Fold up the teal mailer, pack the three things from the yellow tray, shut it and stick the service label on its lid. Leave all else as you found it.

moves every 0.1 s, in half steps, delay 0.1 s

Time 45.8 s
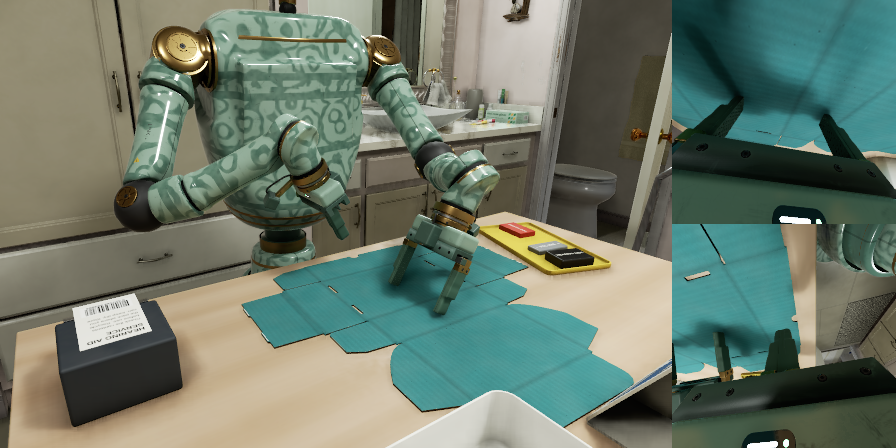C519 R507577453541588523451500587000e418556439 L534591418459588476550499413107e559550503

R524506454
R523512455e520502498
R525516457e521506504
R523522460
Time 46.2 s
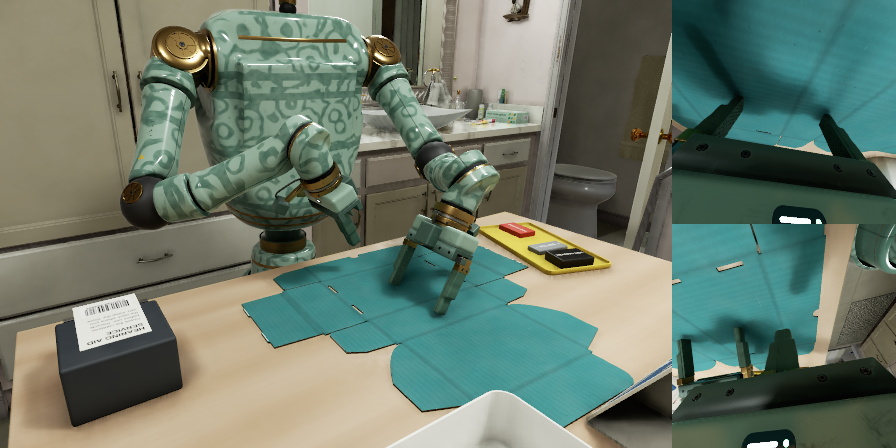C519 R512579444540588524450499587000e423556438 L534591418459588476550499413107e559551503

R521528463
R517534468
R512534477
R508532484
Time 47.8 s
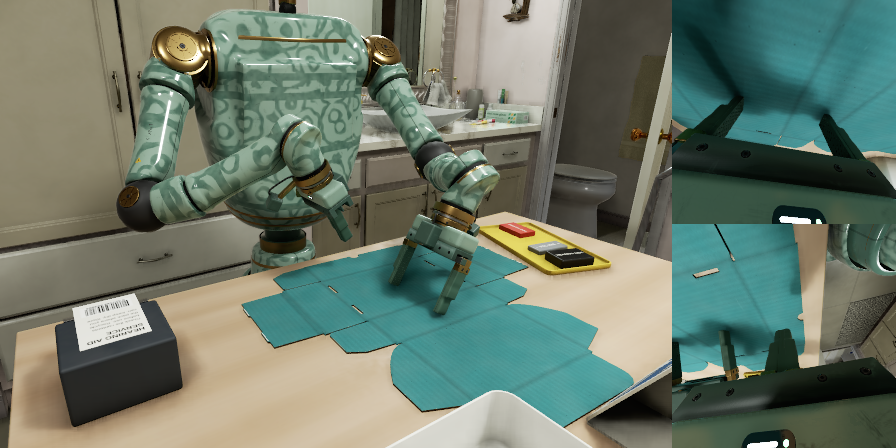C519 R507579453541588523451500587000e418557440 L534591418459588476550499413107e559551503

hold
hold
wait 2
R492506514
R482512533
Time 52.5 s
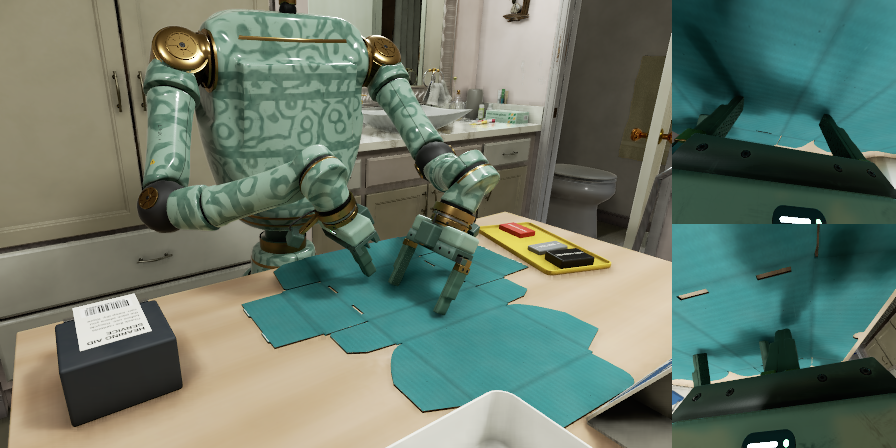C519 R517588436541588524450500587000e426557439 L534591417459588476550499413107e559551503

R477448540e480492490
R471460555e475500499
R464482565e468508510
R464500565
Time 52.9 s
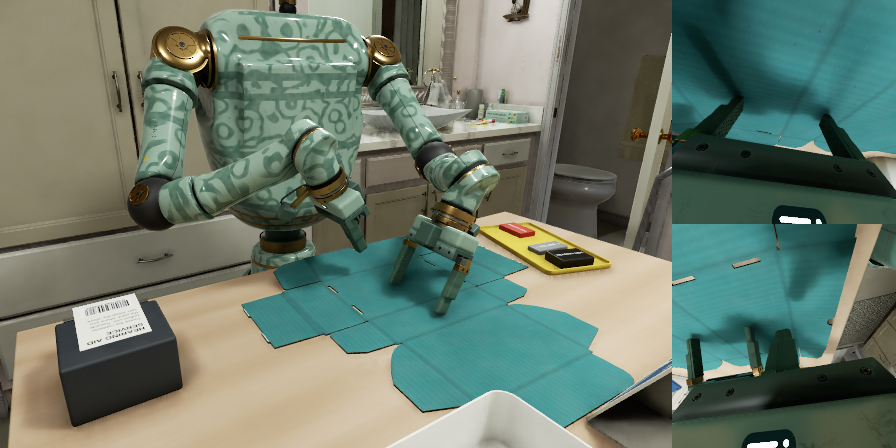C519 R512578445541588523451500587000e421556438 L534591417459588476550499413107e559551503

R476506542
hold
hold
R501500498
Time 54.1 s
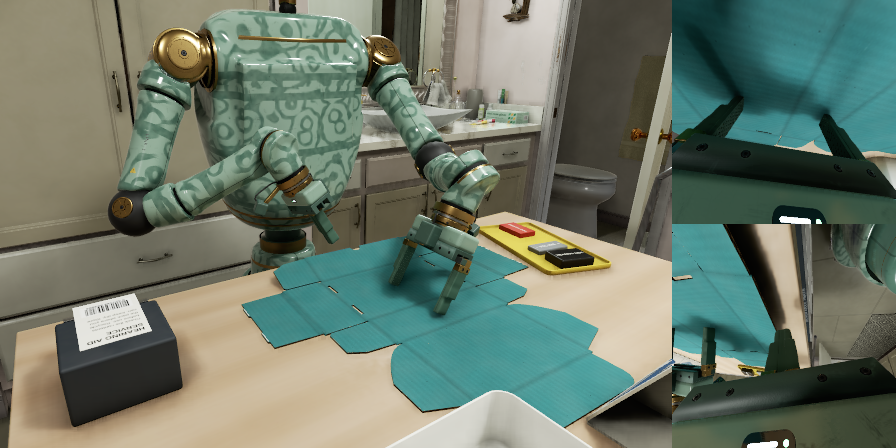C519 R500586465552585500452529583000e404565457 L534591417459588476550499413107e559550503

R503528492498500499500
R512518484
R523508479
R519494481508500503500
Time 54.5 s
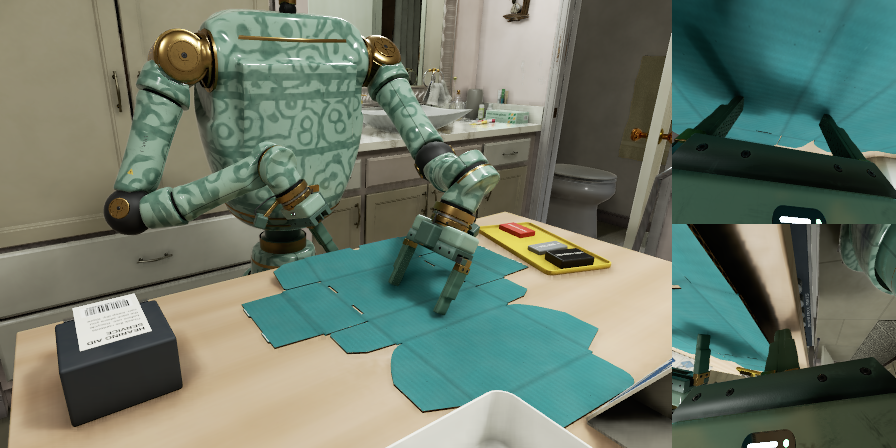C519 R502592463553585499452531582000e405565457 L534591417459588476550499413107e559551503

R509484489516500508500
R506474490521500511500
R510470485526500511500e538488462
R514466478528500513500
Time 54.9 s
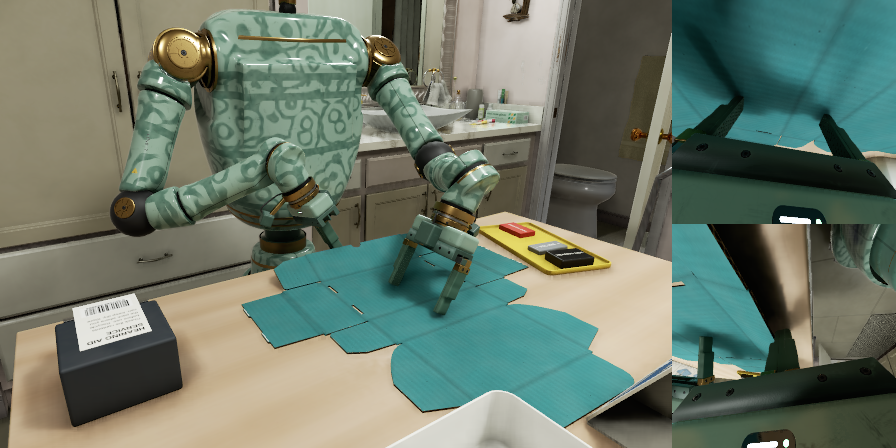C519 R504588461548587509451518585000e411563450 L534591417459588476550499413107e559551503

R515466472526500514500
R518466464518500509500
R519470458
R521476452
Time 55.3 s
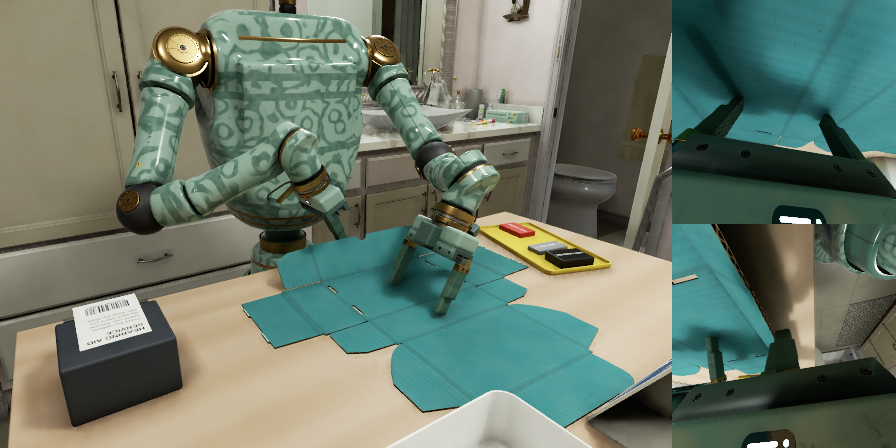C519 R507580456541588524450500587000e418558441 L534591417459588476550499413107e559551503

R518484448e522486480
R518496448e519492488
R520508449e520496494
R522516453
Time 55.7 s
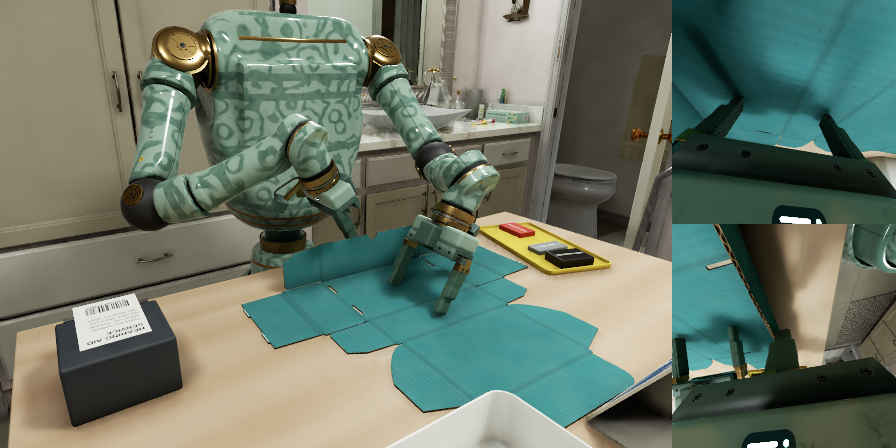C519 R511578447541588524450500587000e422556438 L534591417459588476550499413107e559551503

R523524455
R520532461
R516538467
R511540474
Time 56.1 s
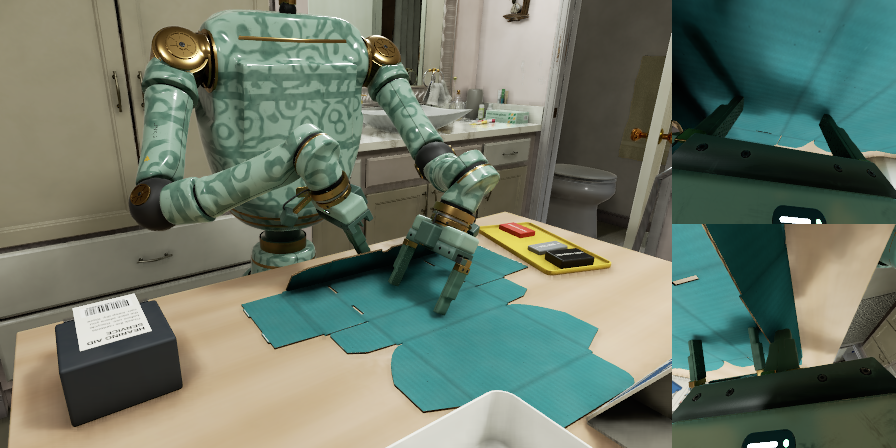C519 R516582438541588524450500587000e425556438 L534591417459588476550499413107e559551503

R509540482
R507536485
R504528490
R496502502
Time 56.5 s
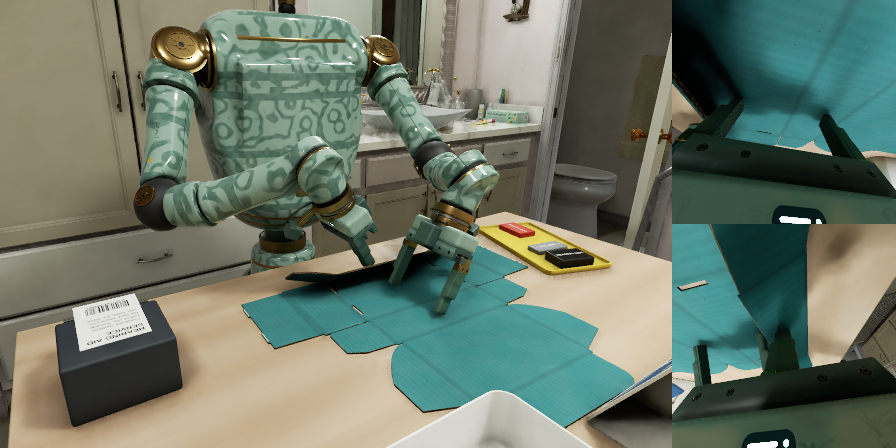C519 R517585437542587524450500587000e426557439 L534591417459588476550499413106e559550503

R489474517e494496494
R477460537e484494495
R468462555e473496497
R461482566e467504508
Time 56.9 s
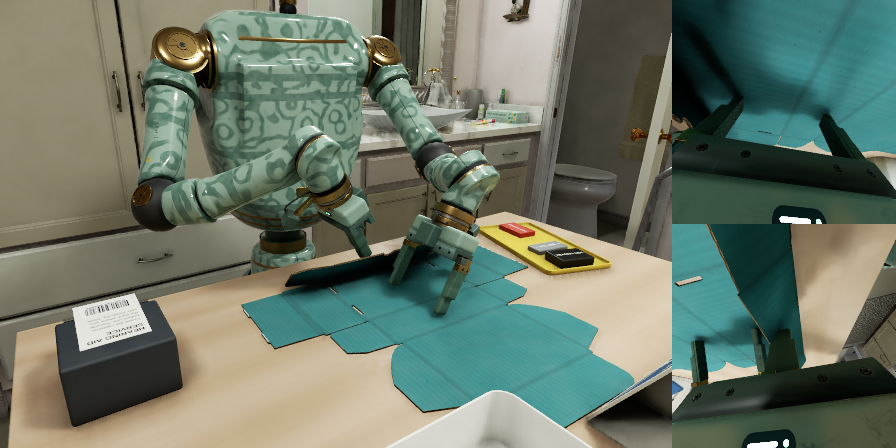C519 R513579442541588523451501587000e423556438 L534591417459588476550499413106e559551503

R464500565e469512516
R476506542e480508513
Re492502505
R499500502
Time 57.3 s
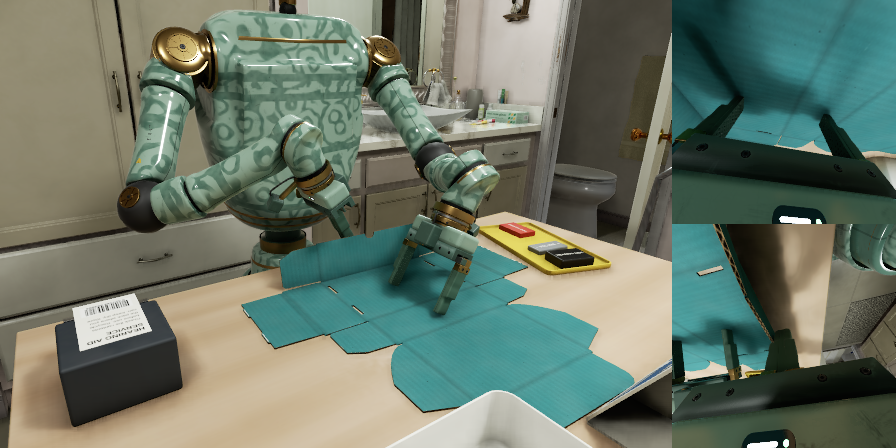C519 R507579452541588523451501587000e418558440 L534591417459588476550499413106e559551503

hold
hold
R468506483497500508500
R433512468493500515500
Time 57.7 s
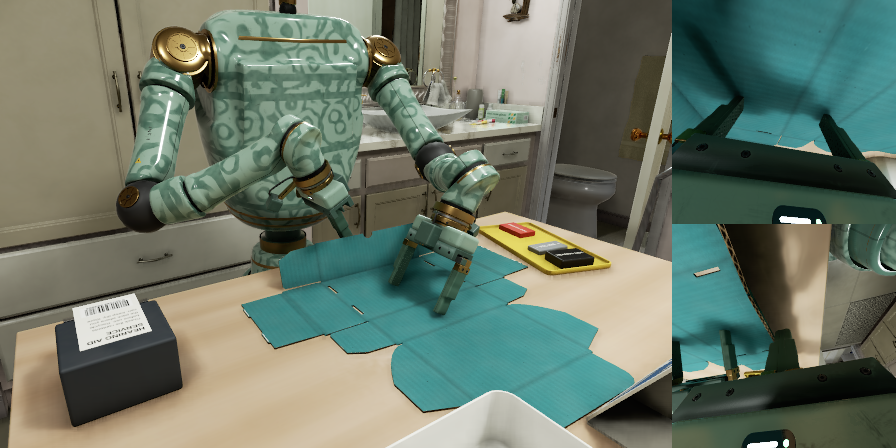C519 R507579452541588523450500587000e416557439 L534591417459588476550499413106e559551503

R402518453491500518500e423470487
R389522447489500521500e414466494
R396520451489498521500e423464494
R416518457491498518500e438472497
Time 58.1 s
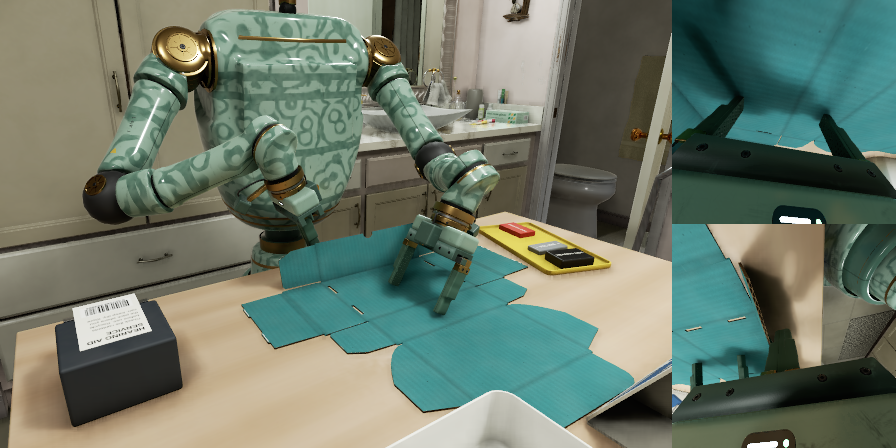C519 R486582442528595516450501587000e400550437 L534591417459588476550499413106e559550503

R462530460490500508500
R502542459489500498500
R519538462487500494500
R518536464488502497500
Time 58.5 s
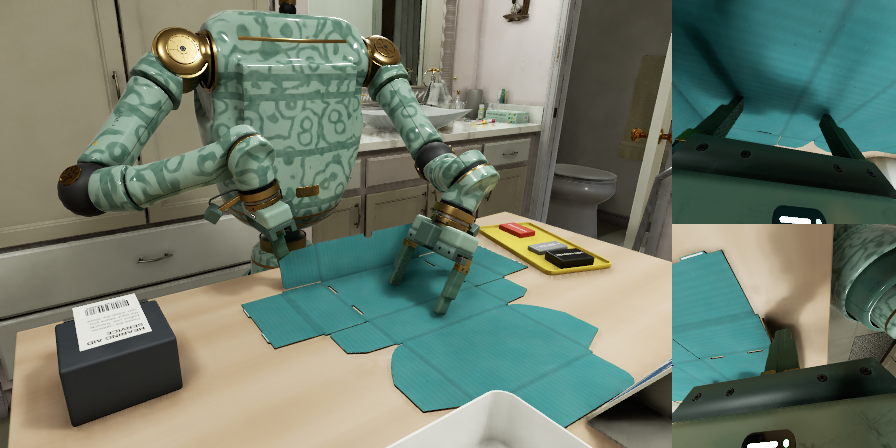C519 R480586434526596509450506586000e396550439 L534591417459588476550499413106e559551503

R522530462492502497500
R521506463
R525498464
R534498465
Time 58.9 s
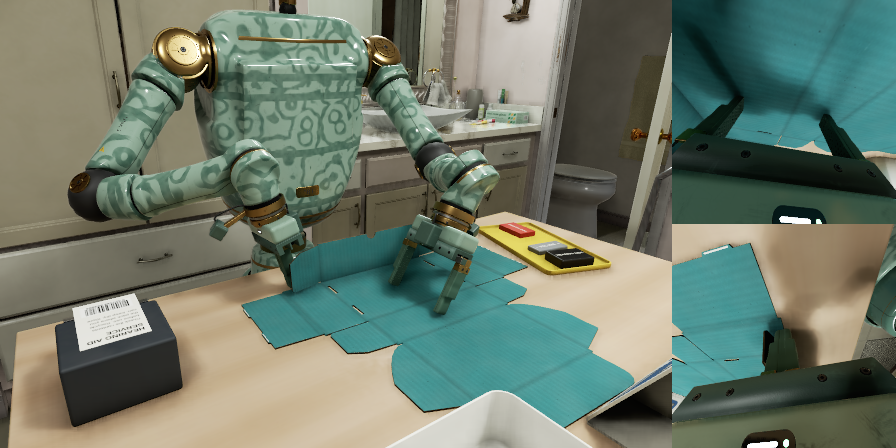C519 R484591427528596504450511586000e400552439 L534591418459588476550499413106e559551503

R544500471
R550500480
R555500492
R554500503e555510499
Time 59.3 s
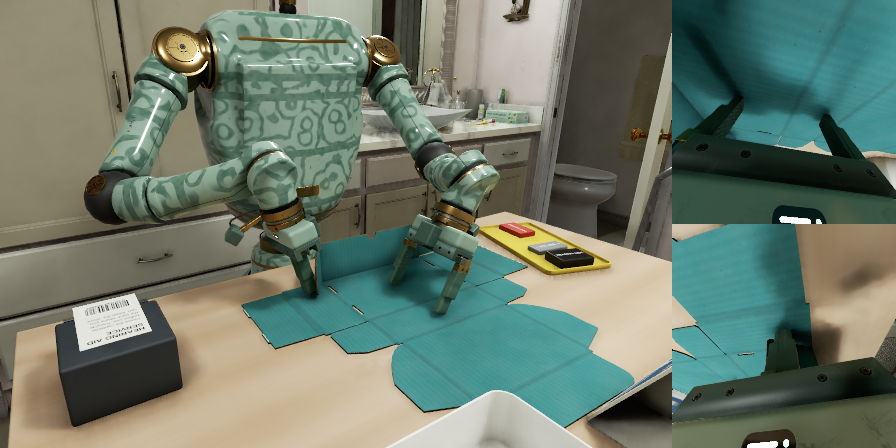C519 R493591422527596504450510586000e411553436 L534591417459588476550499413106e559551503

R547500511e547512504
R543500518
R538500526
R532500532
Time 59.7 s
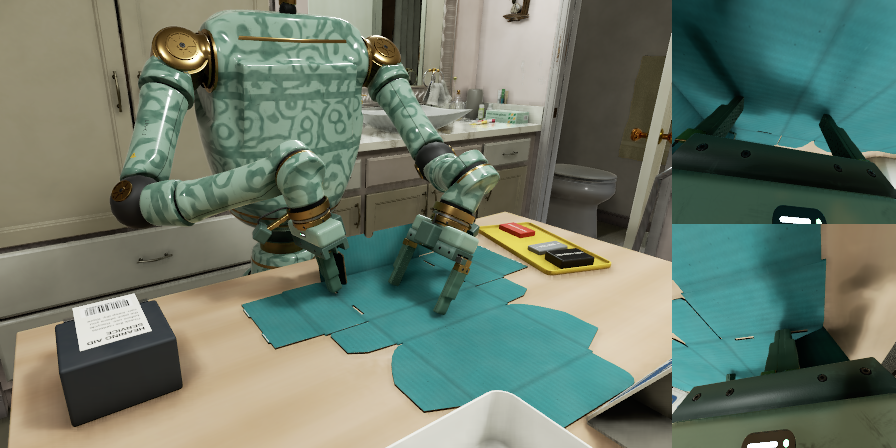C519 R504591426527596504451511586000e420555437 L534591417459588476550499413106e559551503

R524500536
R518500539
R511502540
R505502534
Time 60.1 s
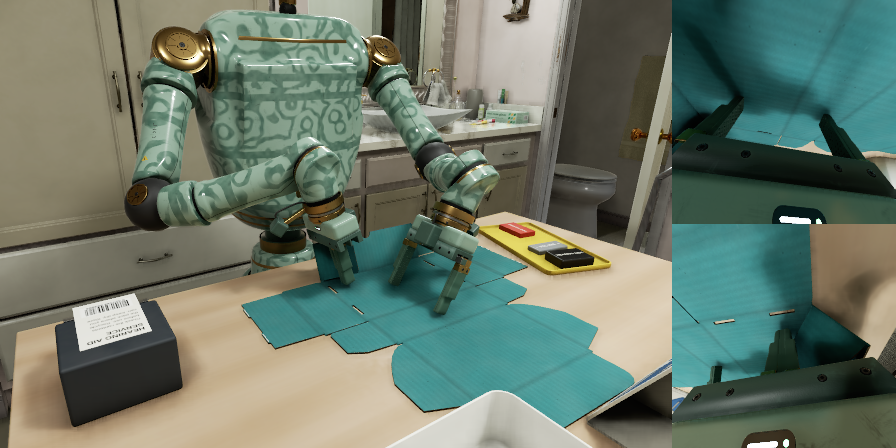C519 R508591433527596504451511586000e423557438 L534591417459588476550499413106e559551503

R501500522
R499500506
R498500480
R494500456
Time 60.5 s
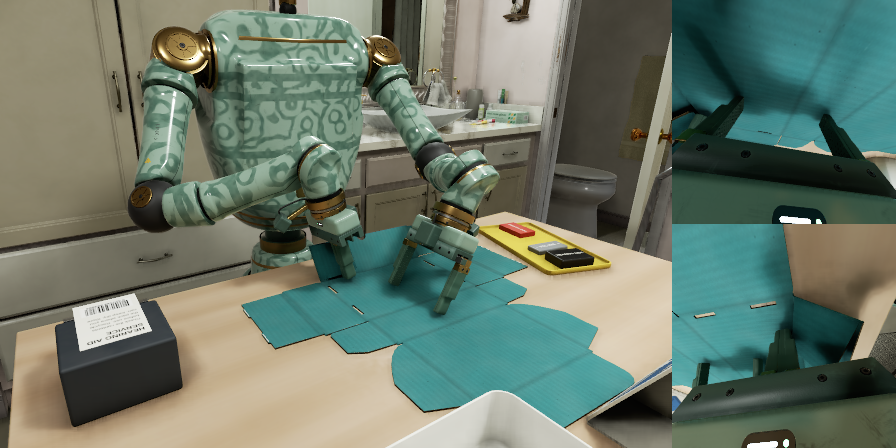C519 R508591436528596504451511586000e423557439 L534591417459588476550499413106e559551503

R485498446e489490491
R473496445
R459486456
R450474464
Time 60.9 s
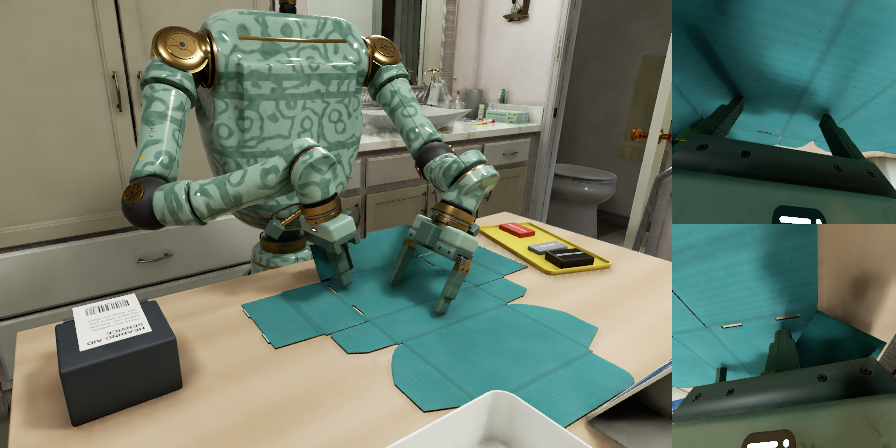C519 R504590426528596504451511586000e418554436 L534591417459588476550499413106e559551503

R446454478
R448440489
R463432496
R479436496e487464471
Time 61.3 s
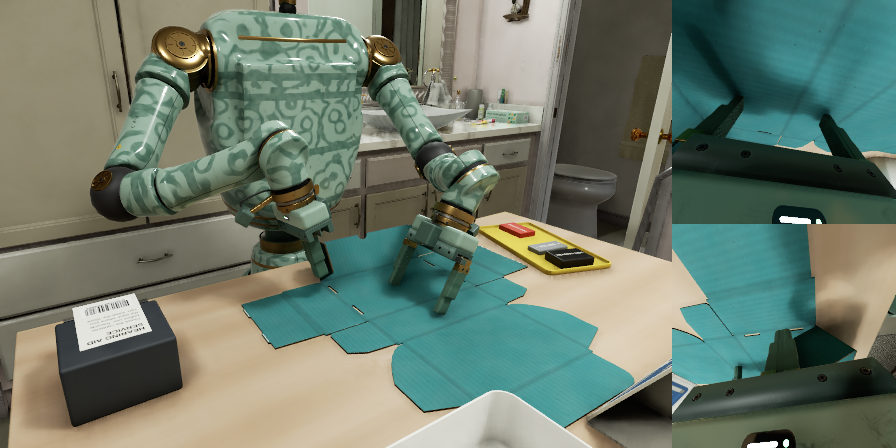C519 R493580422528596503451511586000e409547431 L534591417459588476550499413106e559551503

R495462478e503480480
R503492450e514492490
R510512416502502501500e526496493
R513518393502508501500e537496490
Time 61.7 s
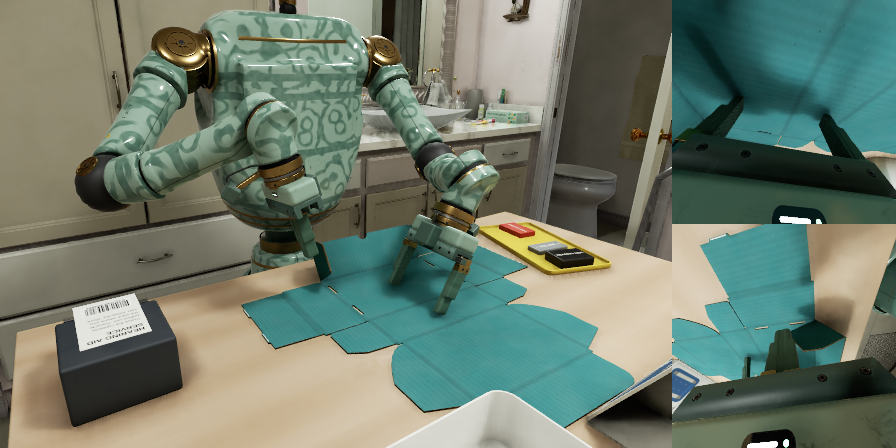C519 R492573415528596504451511586000e411544428 L534591417459588476550499413106e559551503

R513522400502528504500e540496489
R509524421505552508500e537494490
R507526443507574511500e533494492
R507528459509588515500e533494492
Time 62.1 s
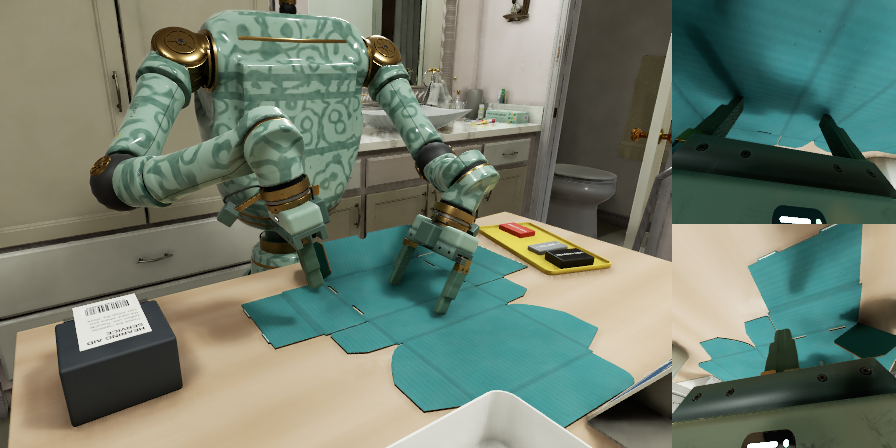C519 R494578397524597501474506596000e419543426 L534591417459588476550499413106e559551503

R506528468509594515500e535494493
R505528473509594515500e539494494
R504526472509594515500e544492494
R505526473509592515500
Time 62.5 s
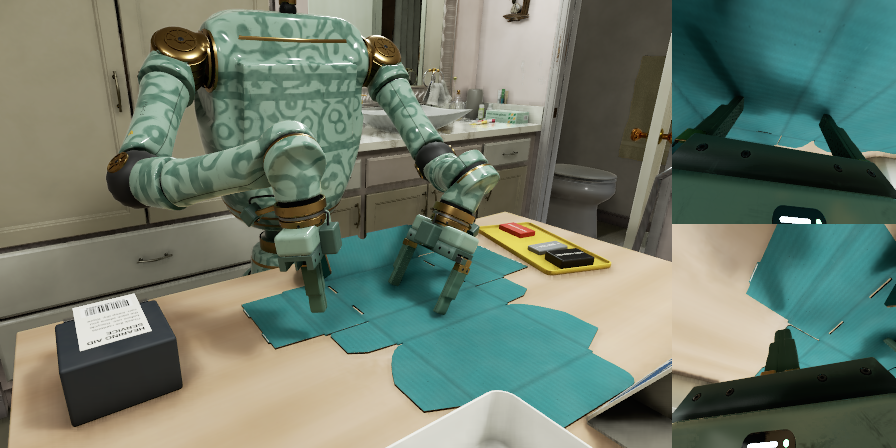C519 R495584389509599496548499588000e427541424 L534591417459588476550499413106e559551503

R508528476509586513500
R507528481508572510500
R506530490505548508500
R505530496502524504500
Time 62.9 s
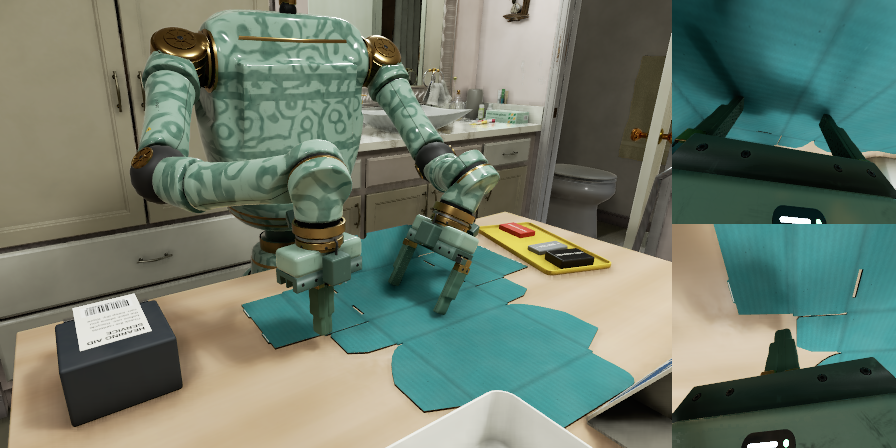C519 R496589386500600499583501555000e436539424 L534591417459588476550499413106e559551503

R503526499
R503518499500502500500
R503510499
R501504498
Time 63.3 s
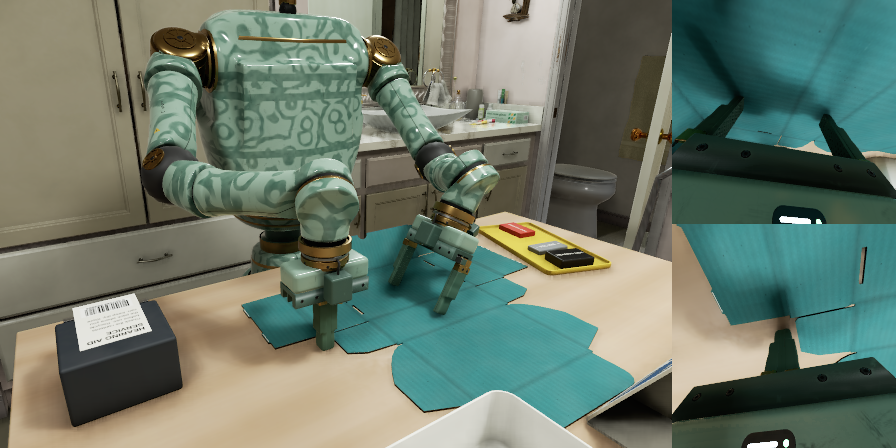C519 R497594386498600499587502549000e437540425 L534591417459588476550499413106e559551503

hold
hold
R508502505500498500500
R516498512
R514498511
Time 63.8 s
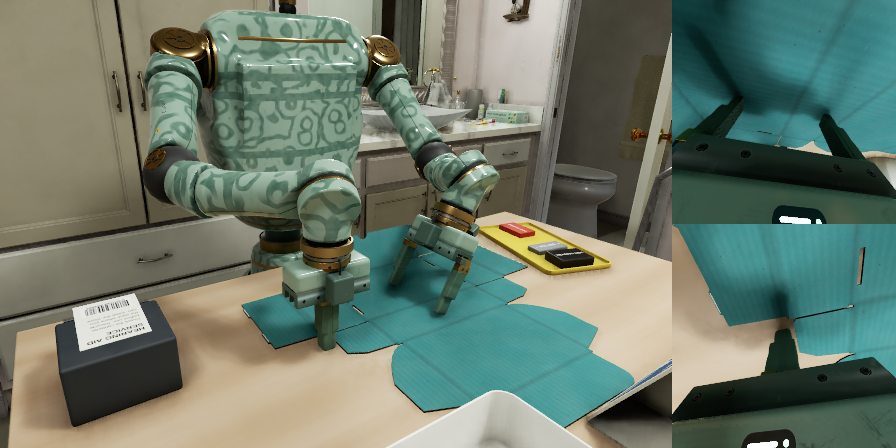C519 R499594387498600499587502550000e438540425 L534591417459588476550499413106e559551503

hold
R505496503
R505490503502500497500
R507486504508500486500
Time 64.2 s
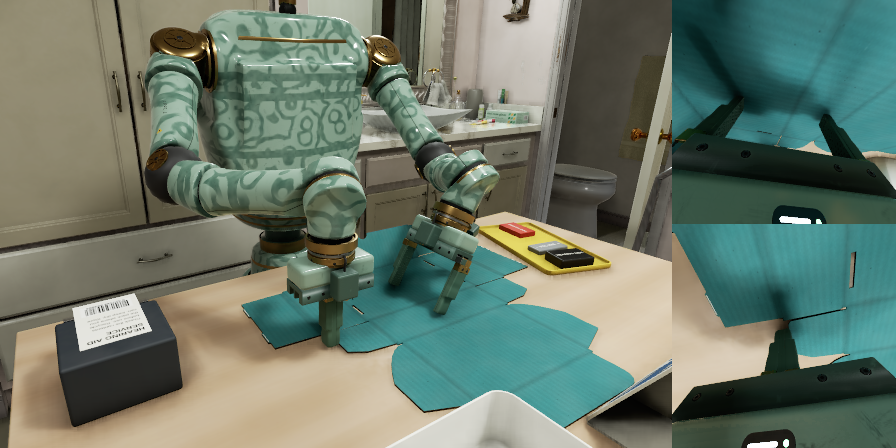C519 R499593387499600499587502550000e438540425 L534591417459588476550499413106e559551503

R507484504513498475500
R508480505516498470500
R512476507516498470500
R515472510517500473500
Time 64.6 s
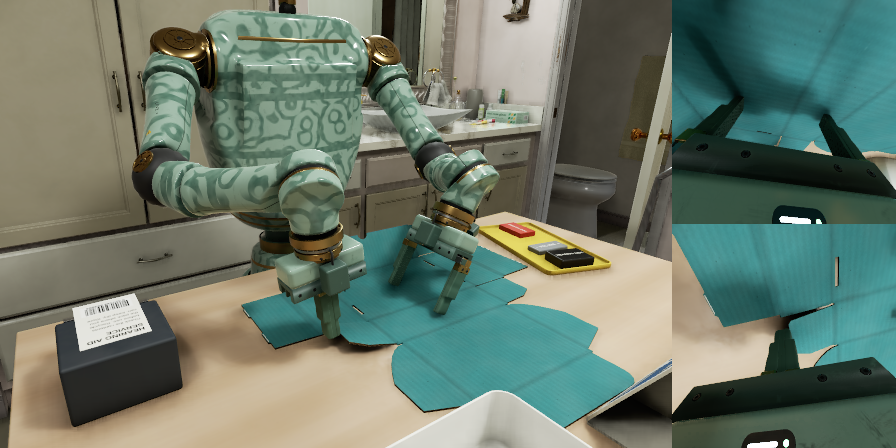C519 R500589388516598509585481549000e432541425 L534591417459588476550499413106e559551503

R519470512514500478500
R524470515
R529470518
R536474522500498500500
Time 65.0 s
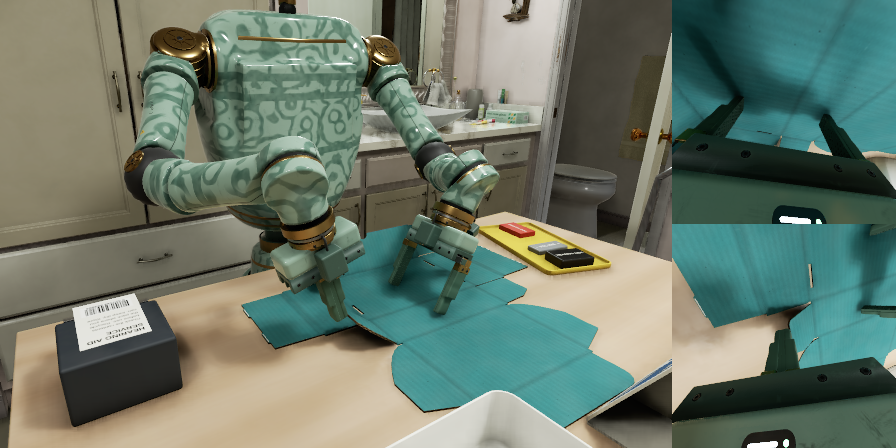C519 R503582390525596514583471548000e432540424 L534591417459588476550499413106e559551503

R539482524501498503500
R542492527501498503500
R546504529501498503500
R547512527499498502500
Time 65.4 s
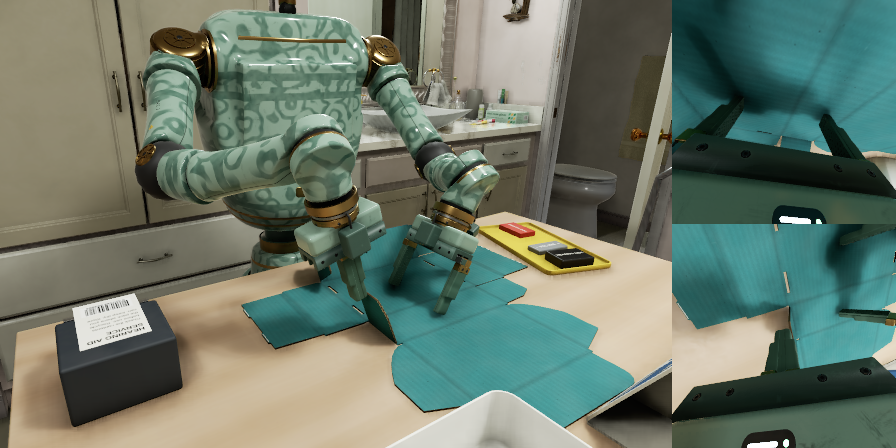C519 R512579395524596514583473548000e438538424 L534591417459588476550499413106e559551503

R546510524498500503500
R543516522498500503500
R539524520497500505500
R534530517496500507500
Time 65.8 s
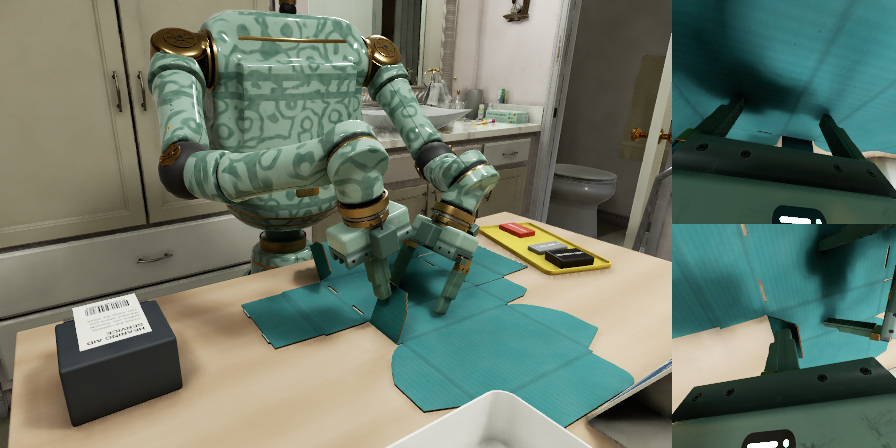C519 R521583401520597512584477549000e445539426 L534591417459588476550499413106e559551503

R530534516495500508500
R523536512492500514500
R516534508489500521500
R510530504489500521500
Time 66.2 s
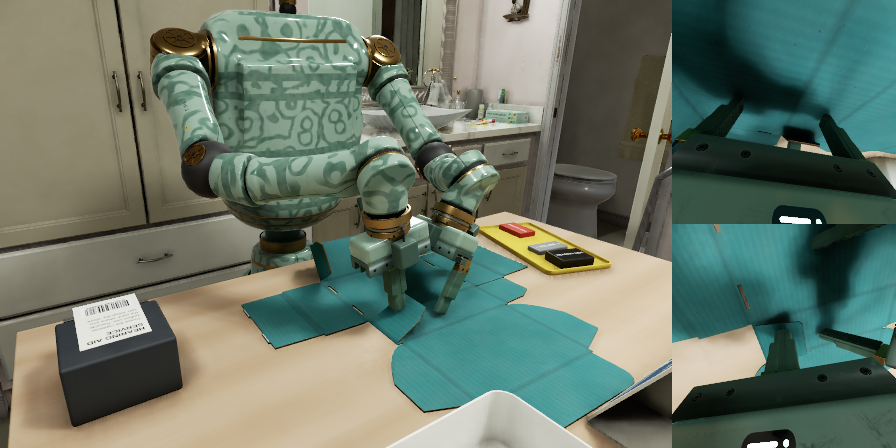C519 R525589403510599506586488550000e454538430 L534591417459588476550499413106e559551503

R504522500490500515500
R501514498
R499504497
R498486496505500492500
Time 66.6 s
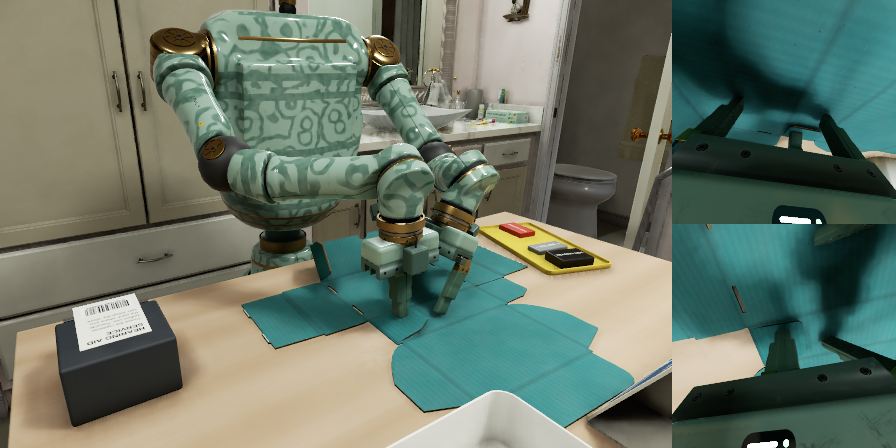C519 R526592403504600502586496550000e458537431 L534591417459588476550499413106e559551503

R492466495511500483500
R478450486510500485500
R463450479
R451460472
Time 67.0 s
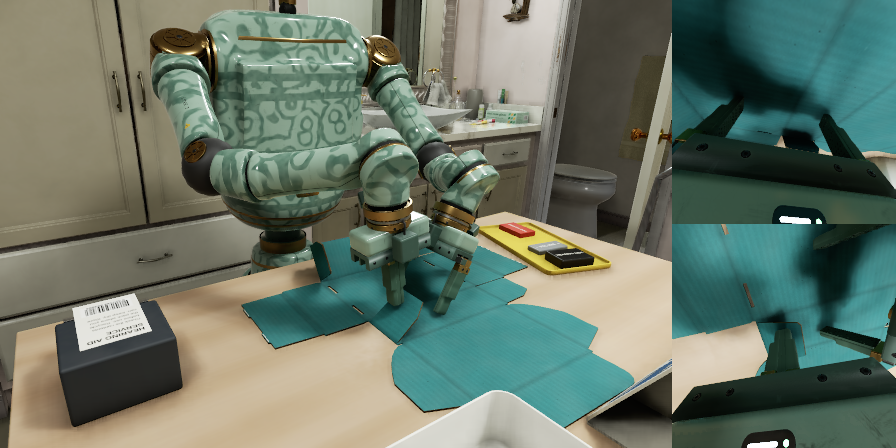C519 R522583401512599507586486550000e450537427 L534591417459588476550499413106e559551503

R446474466
R444490465e460504489
R448502470
R446508480
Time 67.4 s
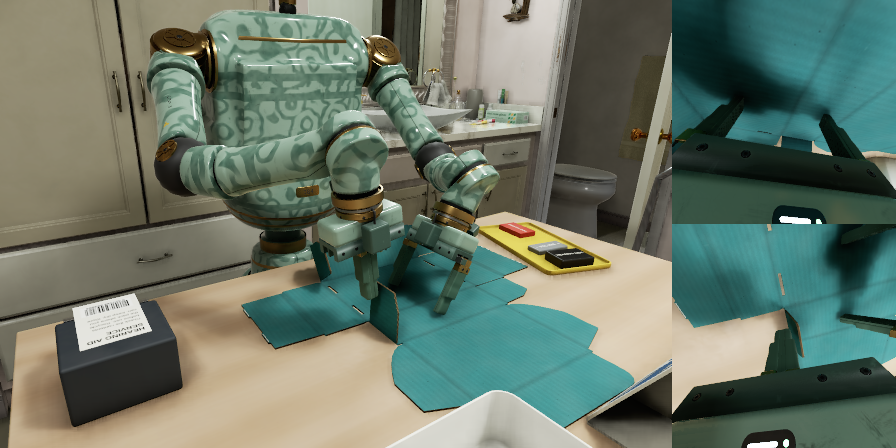C519 R510580395512599507586486550000e441537424 L534591417459588476550499413106e559551503

R441506489
R414510494
R390512495498500503500
R377522501496500510500
